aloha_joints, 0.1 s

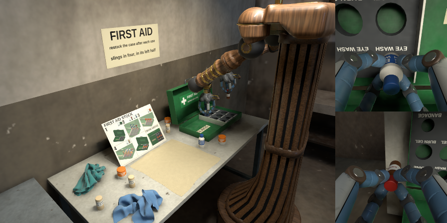R joints 83 77 -114 128 58 -90 12, 458 -439 1019, -3 -21 -98, 78 61 -15, 18, tips 0 -17 178, 19 0 178, 0 20 178, -19 0 178. L joints -5 53 -87 72 54 -81 26, 558 -221 871, 0 0 -100, -62 79 0, 33, tips 0 27 178, 26 0 179, 0 -26 179, -27 0 178. Torso joints 528. Base. Camera -279 1429 1678, 56 -73 -40, -81 -59 -5
[-0.081, 0.932, -1.516, 1.248, 0.944, -1.419, 0.452, 0.17, 0.000, 0.027, 0.178, 0.026, 0.000, 0.179, 0.000, -0.026, 0.179, -0.027, 0.000, 0.178, 1.443, 1.337, -1.989, 2.230, 1.007, -1.575, 0.212, 0.09, 0.000, -0.017, 0.178, 0.019, 0.000, 0.178, 0.000, 0.020, 0.178, -0.019, 0.000, 0.178, 0.528, 0.000, 0.000, 0.000]

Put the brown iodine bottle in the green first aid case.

[-0.084, 0.927, -1.517, 1.238, 0.940, -1.410, 0.447, 0.09, 0.001, 0.013, 0.171, 0.004, 0.000, 0.167, 0.000, -0.006, 0.169, -0.007, 0.000, 0.168, 1.443, 1.337, -1.989, 2.229, 1.007, -1.576, 0.211, 0.02, 0.000, -0.006, 0.171, 0.002, 0.000, 0.169, 0.000, 0.003, 0.169, -0.005, 0.000, 0.171, 0.528, 0.000, 0.000, 0.000]
